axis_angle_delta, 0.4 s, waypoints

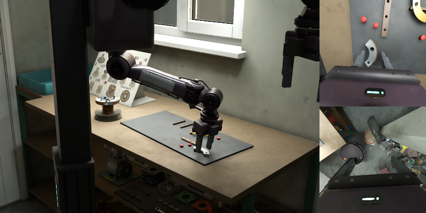R 344 -496 1226, 0 0 -100, 0 -100 0, 110. L 393 92 831, -5 17 -98, 95 30 0, 45. Base. Camera -236 -1201 1466, 31 90 -31, 94 -33 0

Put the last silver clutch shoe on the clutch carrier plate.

right position: 0.0 0.1 0.1; rotation: -0.62 -0.78 0.02 0.1
left position: 0.0 0.0 0.0; rotation: -0.93 -0.34 -0.14 0.6; gripper: 0.5
base: 0.0 -0.1 -0.1
